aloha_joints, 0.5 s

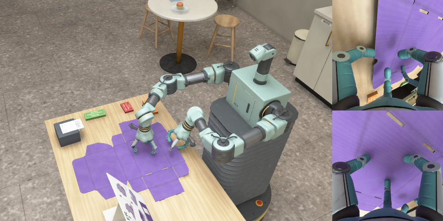R joints 86 14 -87 60 -129 109 11, 617 -97 816, 0 0 -100, -100 0 0, 82, tips 0 -51 146, 42 24 145, -41 23 146. L joints 91 12 -98 114 -152 100 114, 485 -38 831, 46 -11 -88, 71 64 29, 52, tips 0 33 133, 32 -19 135, -28 -17 133. Torso joints 255. Base. Camera 1067 969 2127, -35 -66 -67, -90 44 4
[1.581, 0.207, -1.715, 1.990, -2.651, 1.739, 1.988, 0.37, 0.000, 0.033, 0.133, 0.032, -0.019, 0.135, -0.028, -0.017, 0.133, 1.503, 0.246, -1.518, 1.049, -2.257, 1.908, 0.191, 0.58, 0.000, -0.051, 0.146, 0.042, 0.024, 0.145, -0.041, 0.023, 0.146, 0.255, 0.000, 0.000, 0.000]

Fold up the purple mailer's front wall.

[1.585, 0.209, -1.709, 1.981, -2.648, 1.733, 1.977, 0.26, 0.000, 0.033, 0.134, 0.020, -0.009, 0.129, -0.029, -0.017, 0.133, 1.485, 0.250, -1.516, 1.057, -2.263, 1.891, 0.202, 0.68, 0.000, -0.053, 0.147, 0.050, 0.029, 0.148, -0.051, 0.030, 0.147, 0.255, 0.000, 0.000, 0.000]
